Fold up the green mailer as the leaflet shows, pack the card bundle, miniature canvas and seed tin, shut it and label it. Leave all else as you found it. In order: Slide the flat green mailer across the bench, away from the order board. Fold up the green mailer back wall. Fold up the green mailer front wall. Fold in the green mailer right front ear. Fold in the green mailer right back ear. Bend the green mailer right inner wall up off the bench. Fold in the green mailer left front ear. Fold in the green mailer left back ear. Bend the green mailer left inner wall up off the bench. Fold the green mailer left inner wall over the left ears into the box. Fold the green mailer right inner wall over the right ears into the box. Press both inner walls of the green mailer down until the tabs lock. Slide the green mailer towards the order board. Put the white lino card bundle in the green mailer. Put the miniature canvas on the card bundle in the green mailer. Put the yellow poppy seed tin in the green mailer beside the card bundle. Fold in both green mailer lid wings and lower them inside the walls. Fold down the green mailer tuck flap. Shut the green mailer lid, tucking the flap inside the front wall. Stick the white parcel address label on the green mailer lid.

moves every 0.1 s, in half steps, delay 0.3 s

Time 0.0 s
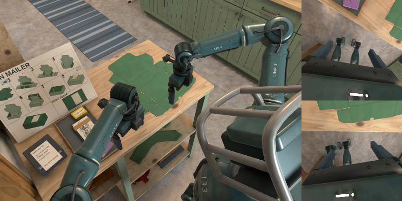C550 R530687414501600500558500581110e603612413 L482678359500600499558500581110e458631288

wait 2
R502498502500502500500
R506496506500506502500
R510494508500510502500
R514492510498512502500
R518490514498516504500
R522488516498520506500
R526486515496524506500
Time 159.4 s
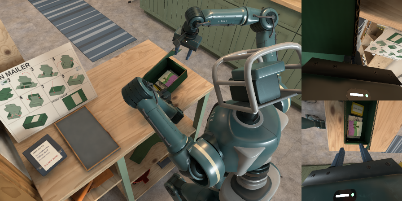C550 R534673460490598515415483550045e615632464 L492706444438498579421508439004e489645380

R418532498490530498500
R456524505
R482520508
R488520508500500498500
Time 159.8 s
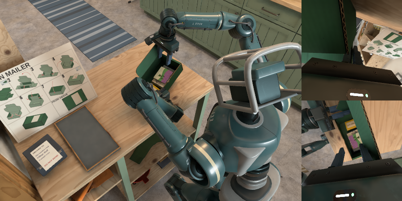C550 R513677456495600506438492578046e592634457 L490706444434500575425508435009e489645380

hold
hold
R502502496498498498500 L502518498494502500500
R516486482500500500500 L500510500498500500500
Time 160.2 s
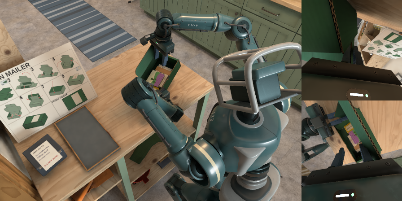C550 R511678456495600506441492580046e587635455 L490706444434500576425508435010e489645380

R525472467 L504506506498500502500
R531462461e530470485 L508502512494500506500
R531464461e530472483 L510504514490496508500
R529470463 L508504514490494506500
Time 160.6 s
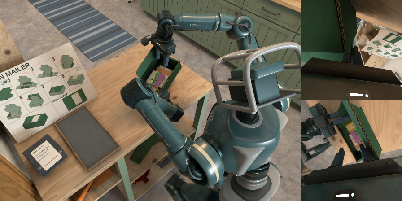C550 R513676453495600506441492581047e589634455 L490706444433499574426510433006e489645380

R519482474 L508504518492494506500
R512490486 L510502520494494506500
L510500522494494504500
R502500500 L510500520496492502500
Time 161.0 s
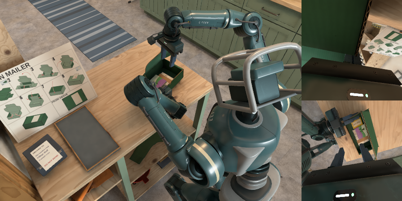C550 R519669445494600507441491580048e595629452 L493705447431499572428506431002e491646383

L508498516498492502500
L508498512500494502500
L504494508500494502500
L502492504500494502500e512496508
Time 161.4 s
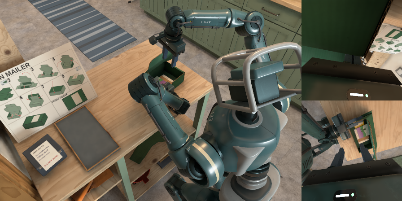C550 R520668444495600507441492580048e596628451 L495705451427500569431501427002e494646387

L500492502
L500496500
hold
hold
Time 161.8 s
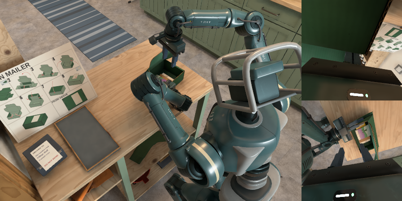C550 R520668444495600506441492580048e596627451 L496704452425500566434500425002e496647389

L488500498502504502500
L478500494502508502500
L468500493502512500500
R500500498 L464500493500512500500
L464500493500512500500
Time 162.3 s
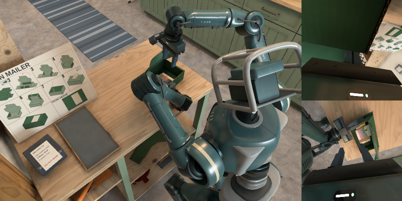C550 R520668444495600506441492580048e596627451 L495704452425500567433500425002e496646388

L468500493502512500500
L476500495502510500500e490490478
L484500498502506500514e500490488
hold
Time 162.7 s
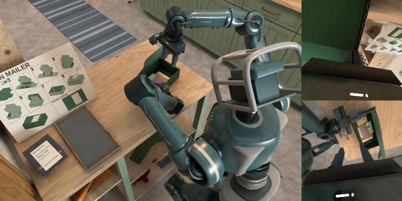C550 R520668444495600506441492580048e596627451 L488704451432500573427499432002e491644381

hold
hold
R502500504500496500500 L506498496500500500516
R518498520504474500500 L523492475496500494500
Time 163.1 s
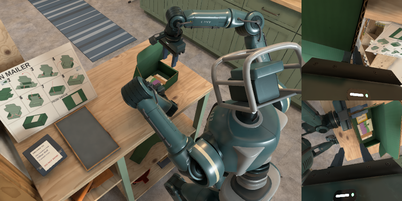C550 R520668444495600506441492580048e596628451 L485704450435499576424500435013e490642378

R537496535508450500497 L541484455488500488517
R547494543510436498500 L539478457479500476500e501452436
R547494545510434498497 L525478469471500469509
R543496547510434496500 L516478478469500463500
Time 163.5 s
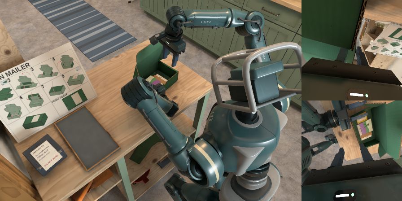C550 R522668446494600507435491576048e598628453 L486703448435501576424500435032e490641377

R543500549510434496497 L514480482469500465500
R543502551510434494500 L512486490481500476500e485492444
R543502553510436494496 L506496498492500490500e490502480
R539504553510436494500 L500502500
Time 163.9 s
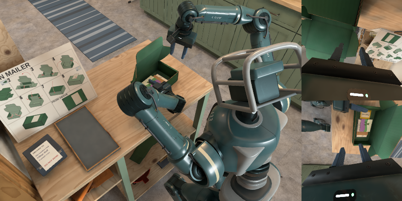C550 R531667455491599511408488538042e608631461 L492698441438528573424504435050e489632361

R537506549508440496500
R525502529506462496500
R510502512502484498500
hold
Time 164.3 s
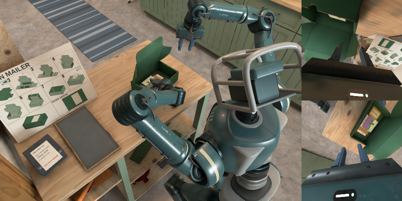C550 R540667466490599513401491491035e617636468 L494697440442541570425506434050e487631353

R500500500
R500500500500500500500
hold
R500500504502496500500 L500500502496504500505
